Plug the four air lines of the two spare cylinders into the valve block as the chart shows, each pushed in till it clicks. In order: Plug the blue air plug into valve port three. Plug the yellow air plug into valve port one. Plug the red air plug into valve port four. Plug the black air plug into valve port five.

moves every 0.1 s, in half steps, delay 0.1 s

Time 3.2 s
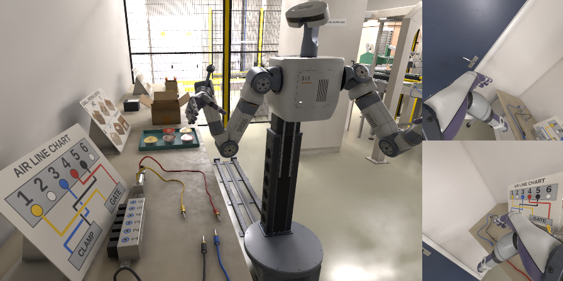C521 R498555473552536422419491442096t515488623i521606624m504606625r487607622l472604602e518616551 L652551423406518471473511596096t515512623i521394624m504394625r487393622l472396602e699603521

hold
B501500498
B503500493
B506500486
B509500479
B512500472
B516500465
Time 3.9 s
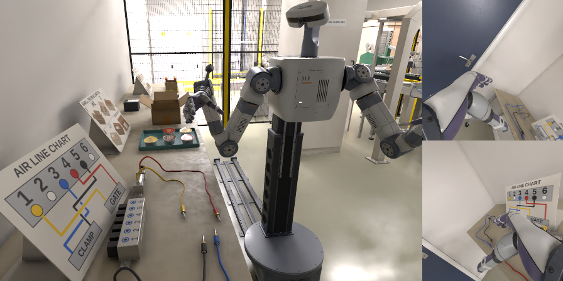C521 R495555474549536421417491445096t515488623i521606624m504606625r487607622l472604602e517616552 L648551420405518474476511596096t515512623i521394624m504394625r487393622l472396602e697603515

B519501459
B522502452
B525502446
B529504440
B533506436
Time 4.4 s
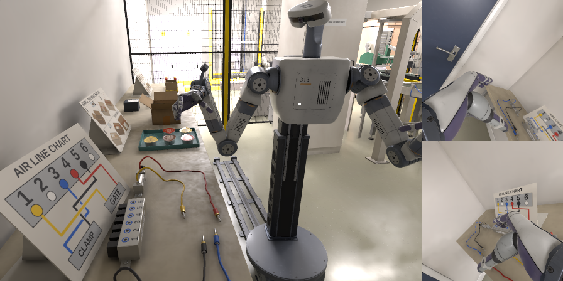C521 R484555482537536414410491458096t515488623i521606624m504606625r487607622l472604602e518616556 L626551405402518489491511599096t515512623i521394624m504394625r487393622l472396602e689603492

B536508431
B538510427
B540513423
B542517419
B544520416
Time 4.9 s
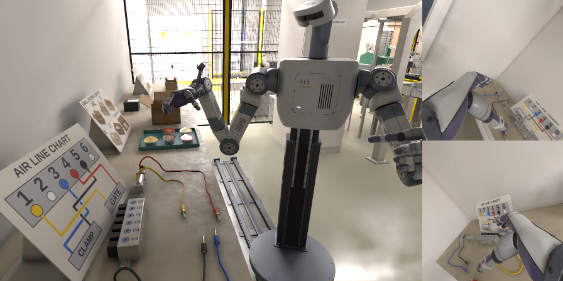C521 R472555496514536408402491482096t515488623i521606624m504606625r487607622l472604602e523616559 L590551386403518514516511598096t515512623i521394624m504394625r487393622l472396602e673603454

B545523413
B544527412
B543530412
B542533411
B539536410
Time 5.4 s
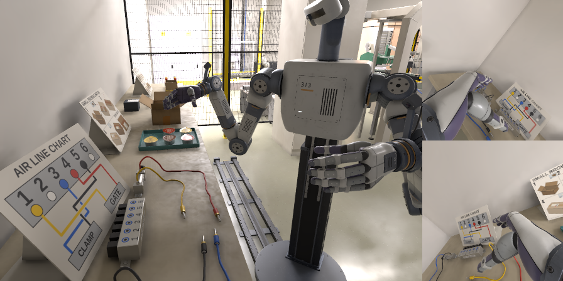C521 R469555514485536408401491512096t515488623i521606624m504606625r487607622l472604602e537616558 L548551373412518543546511588096t515512623i521394624m504394625r487393622l472396602e648603412

B536538411
B533539412
B530540414
B527540415
B523540418
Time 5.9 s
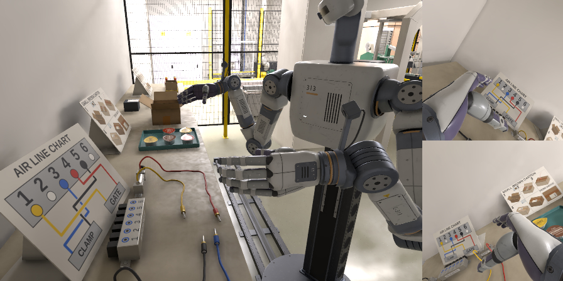C521 R481555532457536417410491543096t515488623i521606624m504606625r487607622l472604602e559616553 L512551373429518569571511570096t515512623i521394624m504394625r487393622l472396602e620603380

B518538422
B515536426
B512533432
B509531437
B507528441
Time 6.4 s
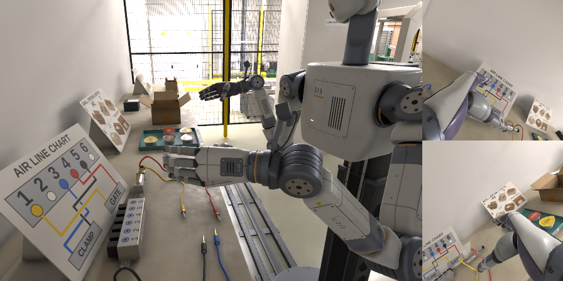C521 R502555546436536432425491566096t515488623i521606624m504606625r487607622l472604602e583616545 L488551385451518585587511548096t515512623i521394624m504394625r487393622l472396602e594603362

B505525446
B503522452
B502518459
B501515466
B501512472
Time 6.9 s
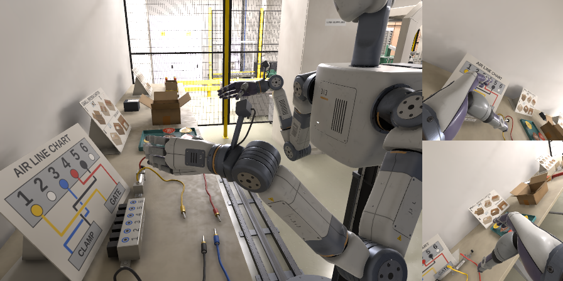C521 R521555554425536445438491578096t515488623i521606624m504606625r487607622l472604602e600616538 L478551398467518593594511531096t515512623i521394624m504394625r487393622l472396602e577603356

B501509479
B500506486
hold
hold
hold
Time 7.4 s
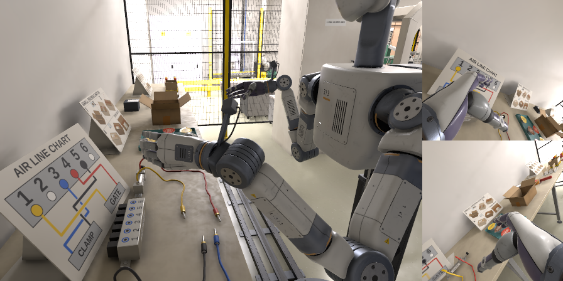C521 R528555556421536450444491582096t515488623i521606624m504606625r487607622l472604602e607616535 L475551404474518595596511525096t515512623i521394624m504394625r487393622l472396602e571603355

hold
hold
hold
hold
hold
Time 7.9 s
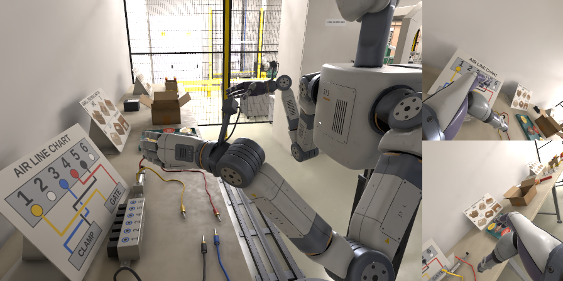C521 R528555557421536450444491582096t515488623i521606624m504606625r487607622l472604602e606616535 L475551404473518595596511525096t515512623i521394624m504394625r487393622l472396602e571603355

hold
Li499500500m500504500
Li498500500m500524497r500516501l500505502
Li496500500m501550480r500543492l502529507
Li495500500m502554456r502562465l506558491
Lm502533457r503547448l507558463
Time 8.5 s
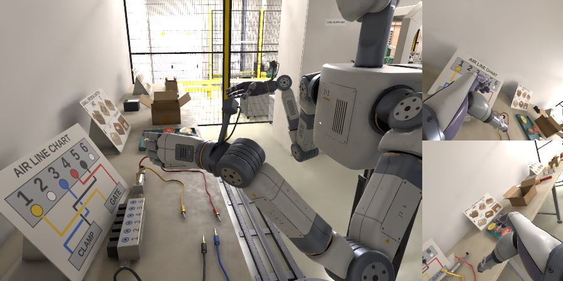C521 R528555557421536450444491582096t515488623i521606624m504606625r487607622l472604602e606616535 L475551404473518595596511525082t515512623i518395624m505435613r487426618l473416609e571603355

Lm501511475l505531455
Lm500502493r501503481l501506468
Lm500501495
Lr500499496l500500495
Ri499500500m500496500 Ll500500498
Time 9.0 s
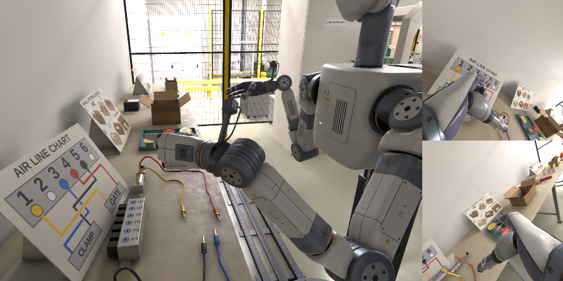C521 R528555557421536450444491582096t515488623i521606624m504606625r487607622l472604602e606616535 L475551404473518595596511525071t515512623i515396624m506456576r490461569l479461561e571603355

Ri497500500m500476497r500484501l500495502 Lr500500498
Ri496500500m501450480r500456492l502471507 Lr500500499
Ri495500500m502446456r502438465l506442491
Rm502467457r503454448l507443463
Rm501489475l505469455
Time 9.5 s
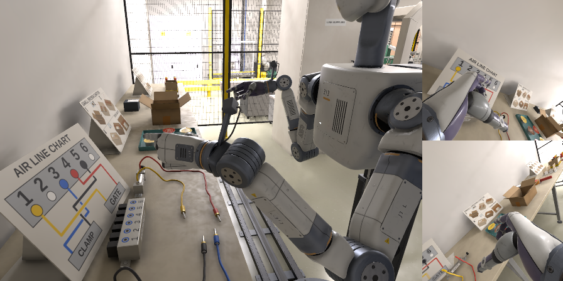C521 R528555557421536450444491582074t515488623i516605624m505548593r489548600l476556602e606616535 L475551404473518595596511525071t515512623i515396624m506456574r490460566l479461560e571603355

Rm500498493l501494468
Rm500499495l500500490
Rr500501496l500500495
R498502496500498500500t500508502i500486502 L500502500t500492501i500508501
R492506488503494501500t500512501i500483498r500500497 L504506498497500499500t500488501i500512501
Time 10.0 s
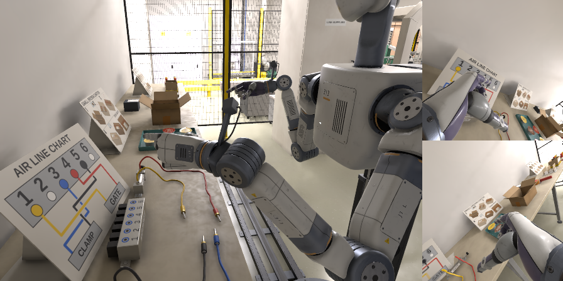C521 R528555557421536450444491582071t515488623i515605624m506544575r490540568l479539561e606616535 L475551404473518595596511525070t515512623i515397625m506456574r490460566l479461560e571603355

R487512475503488501500t500512501i500485496 L507516497493500499500t500487501i500511500
R476522456505478502500t500510498i501487484 L513526494488502497500t500489497
R466532441511468504500t500509493i501489485 L516536491485502496500t500489490i500508488
R459542424515460504500t500512485i501490489 L521544488480502496500t501487483i501511482
R455550415517456503500t501511485i501492497 L525552488478502495500i501510484
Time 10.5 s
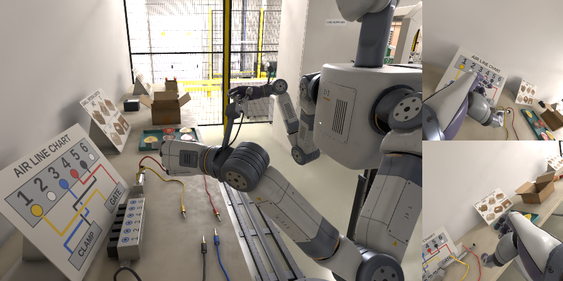C521 R523560546431537438430485570038t516507620i516577609m506544574r490540566l478539559e606617531 L478557402475527593597511523039t516491618i515417619m506456574r490460566l479461560e574603352

R454552409520454504500t501511489 L527552488478504495500t501489491i501509492
R454552409521458503500t500504498i500499500e486508480 L526552486478504495500t499497499i499502501
R453550407521462502500t500506498i501493497m500500498r500500498l501500499e481506482 L526552486478502495500t500499499i500501500
R453548407520468500500i500499500m500499500r500501500l501500500e478506486 L526552486478502495500t500497499i500504499
R454546404520472500500m500500501e479504488 L528552485478502495500
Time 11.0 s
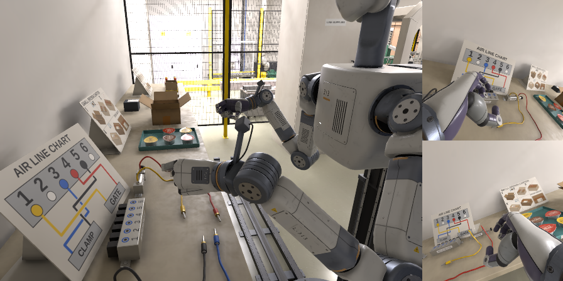C521 R512574523455548425411475537021t516520607i517568606m506544573r490540565l479539559e604619525 L485571399478545586598511519026t516481607i516425608m506456574r490460566l479461560e582604346

R454544402519474498500t500504498i500497499m500500499r500500499e479502498 L529552487478504495500
R452542403519478498500t500501500i500501500m500501500r500499500e483494521 L527552488478504495500t500495499i501506498m500500499r500500499l500500499
R452542403518480496500e476494520 L527552488478502495500t500502500i500500501
R452542403518482496500m500500501r500500501e461500502 L526552490478502495500t500498500i500502500
R452540403518484496500e449504484 L525554488478502495500t500501501i499497501m500500501r500500501l501500501
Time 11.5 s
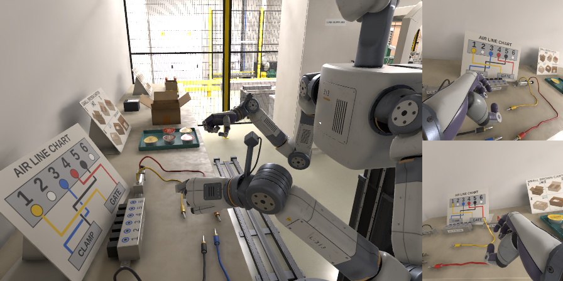C521 R501585498472561425405472513018t516524606i517570607m506544574r490540566l479539559e599619526 L492585395482562576598510515018t517477606i517431607m506456573r490460565l478461559e591603340

R451542401518486496500e443504475 L524556489478504495500i500498500
R451540401517486494500e440502470 L523556492475504494500l500500501
R451540401517486494500e437500467 L522556495475502494500
R452540403517488494500e434494475 L518556496475502494500
R452542403518488492500e429488493 L515558500475502494500
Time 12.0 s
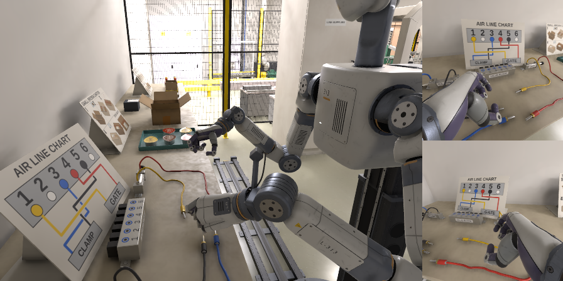C521 R489596473485573433403476495018t516524606i517570607m506544574r490540566l479539559e584620520 L498600392487577562599508511019t516477607i517429607m506456574r490460567l479461560e597602337

R451544406520488491500e426484487 L512556501478502495500
R451548406519488489500e424480477 L509552505480502496500
R455550411518490487500e425476479 L506544504485502496500
R462548421518492487500e433476478 L503532503
R470544439517496488500e443476486 L502520504
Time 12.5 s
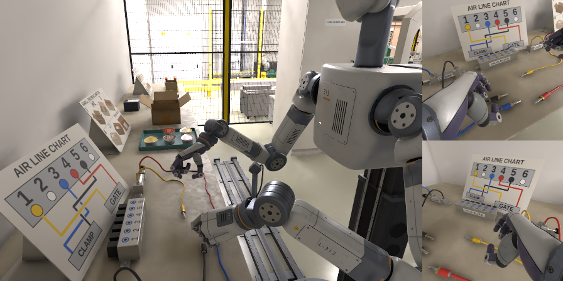C521 R478608450499584445403487482018t516524606i517570607m506544574r490540566l479539559e565616516 L501613392492587549600505507019t516477607i517429607m506456574r490460567l478461560e599603337

R480534456511500491500e458480495 L502508504498500501500
R487524475508502494500e475486498 L501502502
R493510490503502497500e490496498
hold
R500500500
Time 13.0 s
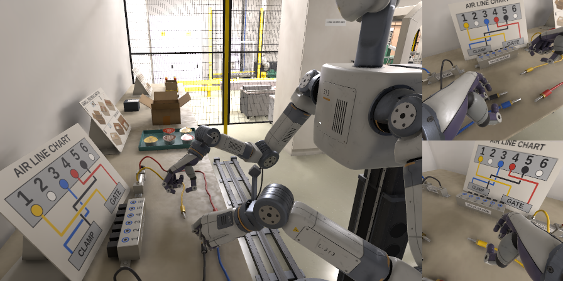C521 R474615442505587452402495480018t516524606i517570607m506544574r490540566l479539559e556611514 L501615393492588548600505507019t516477607i517429607m506456574r490460567l478461560e600603337

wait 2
R502506499 L502506504
R502512495 L502516510
R501526488500502500500 L506530519502498499500
R502538481e510506498 L507540525
R503544479e507500510 L509542529500498500500
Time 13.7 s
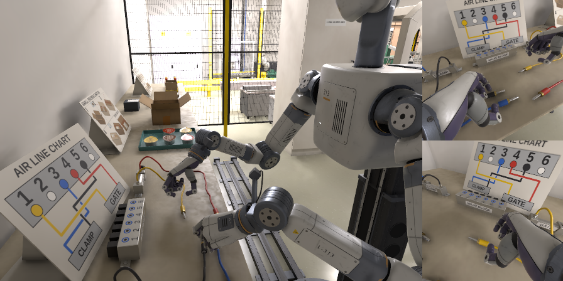C521 R474619440505587451402495481018t516524606i517570607m506544574r490540566l479539559e557612513 L502619395492587548600505508019t516477607i517429607m506456574r490460567l478461560e601605339

R503544483500502500500e505500511 L508538527
R501538488 L509530520
R502532490 L510522513
R499520494 L511516506
R500514496 L511516504
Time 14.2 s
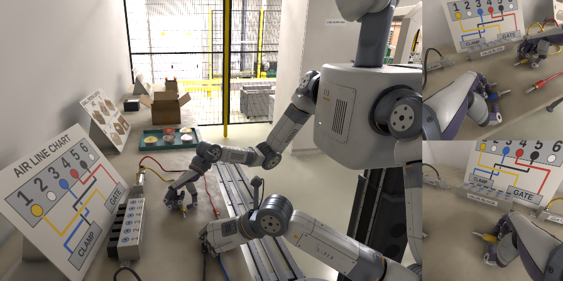C521 R475628436505587451402495482018t517524606i517570607m506544574r490540566l479539559e559613514 L504627401491587548599505509019t516477607i517429607m506456574r490460567l478461560e604608344

L508518503
Rt500499501 L504518500
R499510498 Li499500501
R499510498 L499510498
Rt499498502
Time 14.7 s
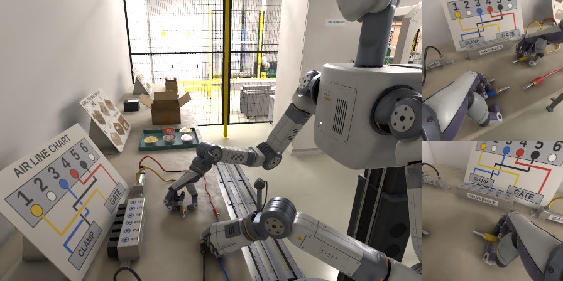C521 R475628436504587451402495482018t517524605i517570607m506544574r490540566l479539559e559613513 L505628401491587548599506509019t518477606i517429608m506456574r490460566l478461560e606609344

Lr500500499
hold
Rt499497502
hold
Rt500503501i501495500 Lt500496501i501505500
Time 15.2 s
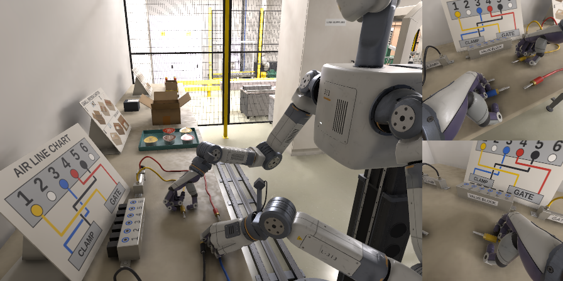C521 R475628436504587451402495482018t517524606i517570607m506544574r490540566l479539559e559613513 L506628401491587548599506509019t518477606i517429608m506456574r490460566l478461560e606609344

R499508498 L498508501
Ri500495500 L498506501i500500499
Rt500503501i500495501 L496506502t499497500
Ri500495500 L496506500
Rt499503501i501495500 L493506499t499498500
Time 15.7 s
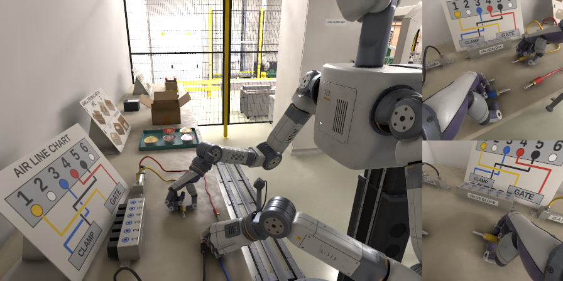C521 R475628436505587451402495482011t519528606i518564608m506544574r490540566l479539559e559613513 L505628401491587548599506509014t518472606i517430607m506457574r490460566l478461560e606609344

Rt499503501i501494500 L493506499t500498500r500500501
Rt499504500 L491506500t500498500
Rt499504500i501495500 L492506501
Rt499501500i500497499 L494506501t499498500
Rt500510496i502489494m500500498r500500498l500501499 L496506500
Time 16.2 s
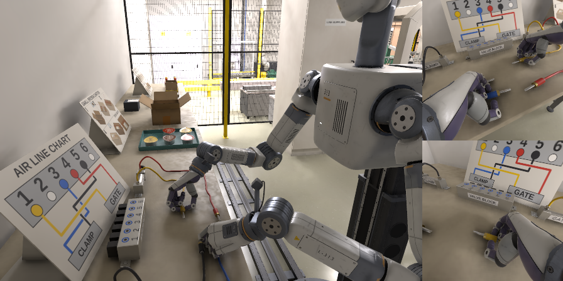C521 R475628436504587451402495482004t519531606i519558609m506544574r490540566l479539559e559613513 L504629401491587548599506509011t518470606i517430607m506456574r490460566l478461560e605609344

Rt501518491i504482488m500500497r500500497l500500497 L496506500
Rt501522488i504479485m500500497 Lt499501499i500503499r500499500
Rt501522488m500500497r500500497l501500497 Lt500493497i501510497m500500498r500499498l501499498
R500504500i505479485m500500497r500500497 L498504501t501486493i503517493m500500497r500500497l501500497
R500502500m500500497l501501498 L498500501t502481491i503518491m500500497r500500497l501500497
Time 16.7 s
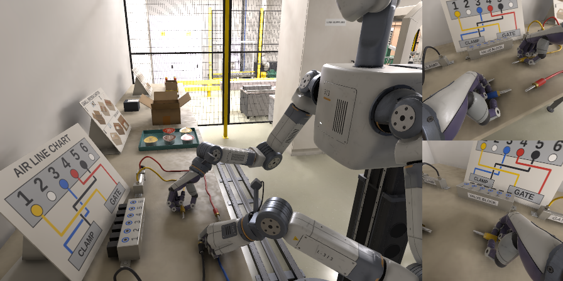C521 R475628436504587451402495482002t519533606i519556608m506544570r491540562l479539556e559613513 L504629401491587548599506509004t518465604i518436605m506457572r490459565l479461559e605609344

R498496501m500500497r500500497l500500498 L498492501t502484492i503515493m500500497r500500497l501500497
R498486501501498502500 L498480501498502501500t502484491m500500497r500500497
R498470501502498504500m500500497r499500497l500500498 L496464500494504505500t502484490i503516492m500500497l500500498
R500452500504494509500t502517490i504482488m500500497l500501498 L493448503487510510500t502483489i502518490m500500497r500500497l500500498
R501440502508490514500t501512493i503486492m500500497r500501497l500501498 L487440506478514514500m500500497l500500498
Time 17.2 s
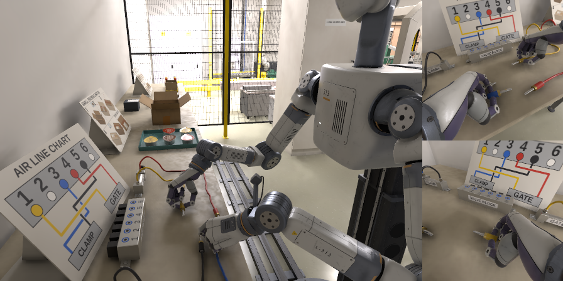C521 R475624436503588452402493481002t518534606i518557608m506544565r490540558l479540553e558613514 L503624401490589545599508507000t519462605i521438606m506456567r491460560l479461555e603608344

R500436504512484521500t500509495i502489494m500501497r500501498 L481438506469520519500t502482488i501519489m500500497r499499497l500499498
R498434505515478524500r500501499l500501499 L474440510464524523500
R499438507517476527500r500502500 L466444513461528526500m500499498l500499499
R498442510516476530500 L460450514461528526500
R499450512517474532500 L453456513460528527500m500499499r500499499l500499499
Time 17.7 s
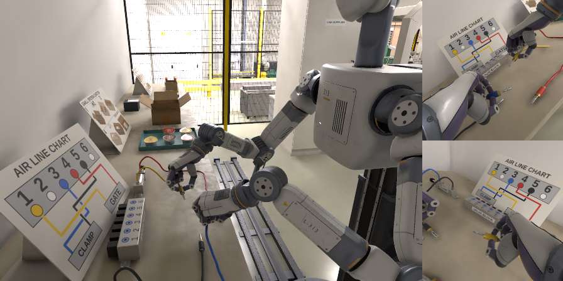C521 R474609438492592463409478464002t518533606i518557609m506545562r490542556l478541551e552608518 L496609403479595522595525482000t519462605i519438607m506456563r490459557l478459552e591603341

R497456512519474531500i503488493m500500501r499501499l500501500 L449462512460528527500
R495462513519476531500 L445466514460528527500
R496468515517476532500 L440470514460528527500r500498499
R495470518516474530500 L439474515461528526500
R496476520518474529500t503510494 L435480512461528526500
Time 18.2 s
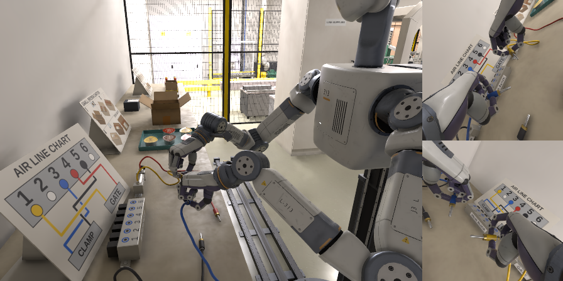C521 R472599442473593474428462441001t516533607i527555608m506545563r490543556l478542551e547602526 L482600405459591496580533450000t519462605i519438607m506455563r490458556l478458551e576596341

R494478520519474531500 L432484511460528527500
R494484520517476532500 L432488511460528527500
R494488520516476530500t504510494i494489493 L432492509460528529500
R496490520516474530500 L431496507460528529500
R496492520516474530500 L434502506461528526500
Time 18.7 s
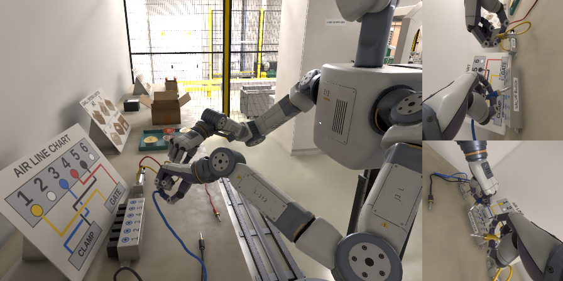C521 R470594447454586480454457422002t518534607i524556609m506545563r490543556l478542551e546596537 L464596407436574479557527422000t519462605i519438607m506455563r490457556l478458551e564589342

R495496518516476530500 L434506504461528526500
R496498515515478528500 L435512501461528526500
R497500512513482523500 L436516498463526525500
R498500510509488516500 L441518496470522520500
R499500507507492510500 L447518495477516517500
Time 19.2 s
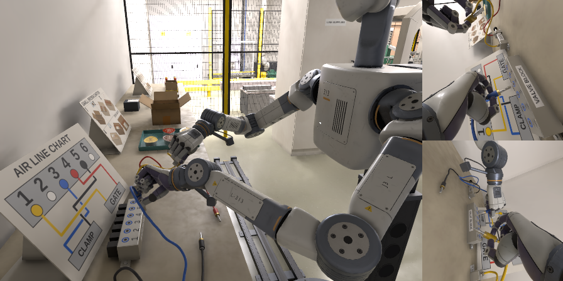C521 R469593451438576480480461410002t520533606i521557609m506545563r490543556l478542551e546590546 L446598407417550475532507406000t519462605i519438607m506455563r490457556l478458551e556581344

R499500503 L460514494485510511500
L474512496492506506500
Rt502510495i500488493 L488504497
L497502499
Lt501483488
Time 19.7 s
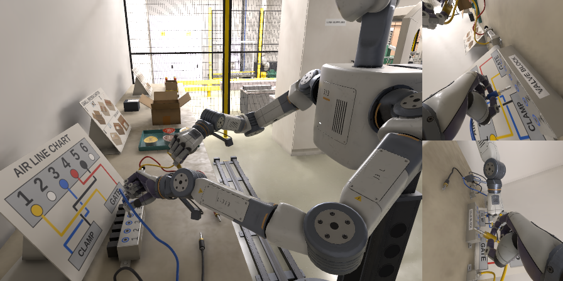C521 R468593452437575480483462409002t521533606i521557609m506545563r490543556l478542551e546588548 L438600407412541477526500403000t519462605i519438607m506455563r490457556l478458551e552577346

hold
hold
hold
L499502498498502501500
L500506496495502502500
L499508494493502503500
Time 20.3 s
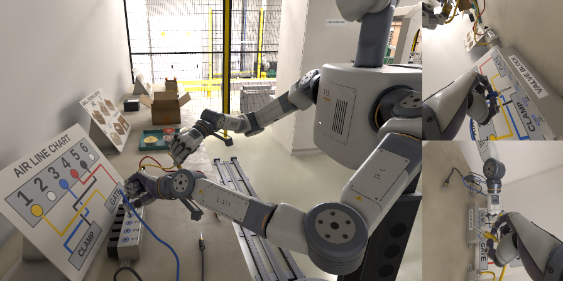C521 R468593452437575480483462409003t522533606i521557609m506545563r490543556l478542551e546588548 L438601406412541477525500403000t519462605i519438607m506455563r490457556l478458551e552577346

L499508494495502502500
hold
hold
hold
L500502500
L502506499
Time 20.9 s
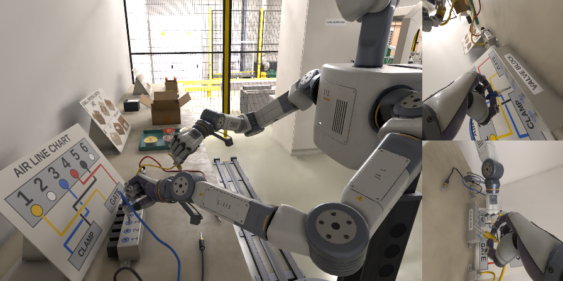C521 R468593452437575480483462409003t522533606i521557609m506545563r490543556l478542551e546588548 L438602405411539477524497403000t519462605i519438607m506455563r490457556l478458551e552577345

L502512499
L502514499
L501514502
L503512501498500501500t500483488
hold
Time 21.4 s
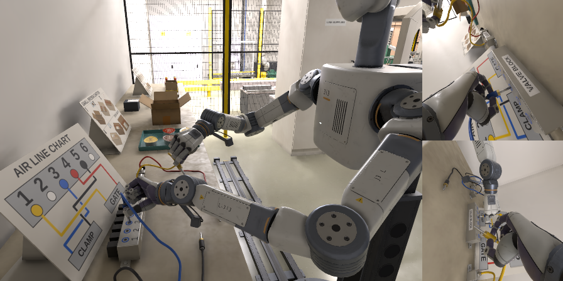C521 R469593452437575480483462409003t522533606i521557609m506545563r490543556l478542551e546588548 L438604405411538477524497403000t518462605i519438607m506455563r490457556l478458551e553578345

hold
L499510498
hold
hold
L501504497
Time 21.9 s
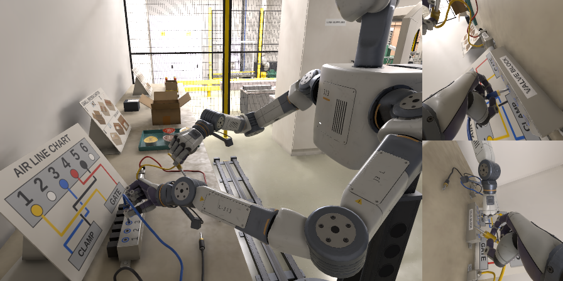C521 R468593452437575480483462409003t522533606i521557609m506545563r490543556l478542551e546588548 L438605406411538477524497403000t517462605i519438607m506455563r490457556l478458551e553579346

L502508499
L502516499
L502524499
L502532499
L501540497
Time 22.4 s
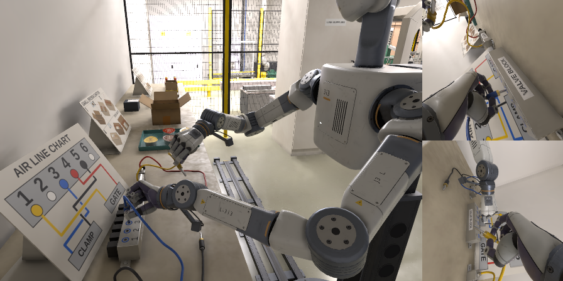C521 R469593452437575480483462409003t522533606i521557609m506545563r490543556l478542551e546588548 L439607406410538477524497403000t517461605i519438607m506455563r490457556l478458551e553580346

L499540498
L499546498
Rt499509496i500487492 L499544498
L499542498t507483490
hold
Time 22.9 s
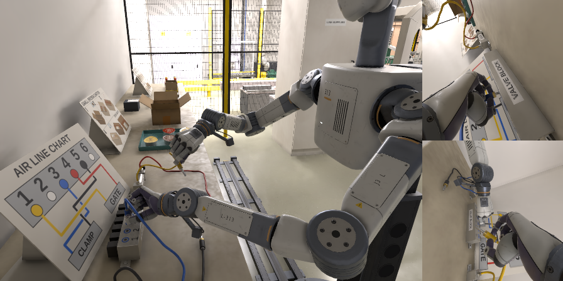C521 R469592452436575480483462409003t522533606i519557609m506545563r490543556l478542551e546588548 L439612405410537477524498403000t512462603i519438607m506455563r490457556l478458551e554583348

Rt499511494i503488492
Rt499510495i502489493
hold
hold
hold
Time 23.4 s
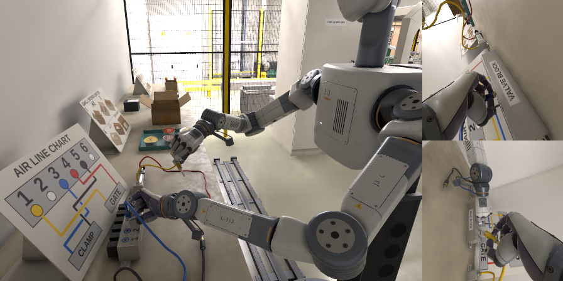C521 R469592452437575480483462409003t522533606i518556609m506545563r490543556l478542551e546588548 L439613405410537477524498403000t513462604i519438607m506455563r490457556l478458551e554583348

L500524500
L500528500
L500530500
L498530501
L499530498
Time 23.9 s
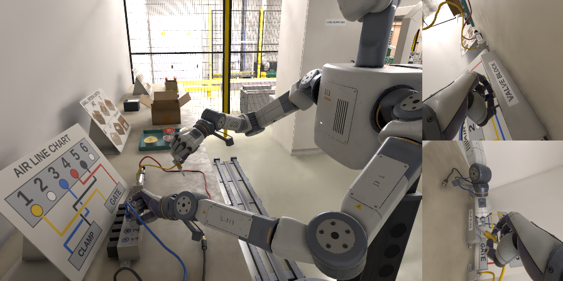C521 R469592452436575480483462409003t522533606i518556609m506545563r490543556l478542551e546588548 L439614405410537477524498403000t513462604i519439607m506455563r490457556l478458551e555584349

Rt498510496 L499530498
hold
hold
hold
L500520500
